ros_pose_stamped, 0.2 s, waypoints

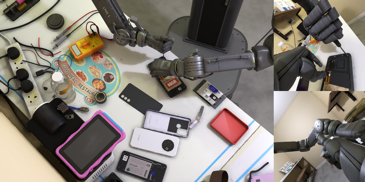R 310 -81 130, -64 77 7, 77 63 11, 0, tips 58 78 67, 19 37 50, 4 35 44, -10 35 40, -24 33 47. L 425 -117 38, 0 -20 -98, 0 98 -20, 6, tips 12 -26 104, 13 -52 106, 5 -36 63, -8 -34 56, -18 -33 50. Base. Camera 1045 67 1380, -36 -16 -92, -34 94 -3
right_pose: {position: {x: 0.3102, y: -0.0815, z: 0.1304}, orientation: {x: -0.256, y: -0.632, z: -0.348, w: 0.643}}
right_gripper: {position: 0.0000}
right_thumb: {thumb_x: 0.0578, thumb_y: 0.0783, thumb_z: 0.0671}
right_index: {index_x: 0.0188, index_y: 0.0365, index_z: 0.0497}
right_middle: {middle_x: 0.0043, middle_y: 0.0351, middle_z: 0.0437}
right_ring: {ring_x: -0.0102, ring_y: 0.0348, ring_z: 0.0397}
right_little: {little_x: -0.0236, little_y: 0.0332, little_z: 0.0468}
left_pose: {position: {x: 0.4254, y: -0.1171, z: 0.0375}, orientation: {x: 0.001, y: -0.995, z: 0.102, w: 0.001}}
left_gripper: {position: 0.0057}
left_thumb: {thumb_x: 0.0125, thumb_y: -0.0260, thumb_z: 0.1042}
left_index: {index_x: 0.0128, index_y: -0.0522, index_z: 0.1055}
left_middle: {middle_x: 0.0053, middle_y: -0.0364, middle_z: 0.0628}
left_ring: {ring_x: -0.0081, ring_y: -0.0340, ring_z: 0.0557}
left_little: {little_x: -0.0180, little_y: -0.0326, little_z: 0.0501}
base: {forward: 0.0000, left: 0.0000, turn_left: 0.000}

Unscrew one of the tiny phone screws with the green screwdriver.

right_pose: {position: {x: 0.3099, y: -0.0823, z: 0.1334}, orientation: {x: -0.252, y: -0.629, z: -0.344, w: 0.650}}
right_thumb: {thumb_x: 0.0541, thumb_y: 0.0806, thumb_z: 0.0671}
right_index: {index_x: 0.0188, index_y: 0.0380, index_z: 0.0473}
right_middle: {middle_x: 0.0040, middle_y: 0.0375, middle_z: 0.0443}
right_ring: {ring_x: -0.0107, ring_y: 0.0366, ring_z: 0.0391}
right_little: {little_x: -0.0237, little_y: 0.0340, little_z: 0.0456}
left_pose: {position: {x: 0.4258, y: -0.1172, z: 0.0375}, orientation: {x: 0.001, y: -0.995, z: 0.102, w: 0.002}}
left_gripper: {position: 0.0058}
left_thumb: {thumb_x: 0.0125, thumb_y: -0.0259, thumb_z: 0.1042}
left_index: {index_x: 0.0125, index_y: -0.0526, index_z: 0.1051}
left_middle: {middle_x: 0.0052, middle_y: -0.0366, middle_z: 0.0622}
left_ring: {ring_x: -0.0089, ring_y: -0.0341, ring_z: 0.0553}
left_little: {little_x: -0.0179, little_y: -0.0327, little_z: 0.0494}
base: {forward: 0.0000, left: -0.0002, turn_left: 0.000}
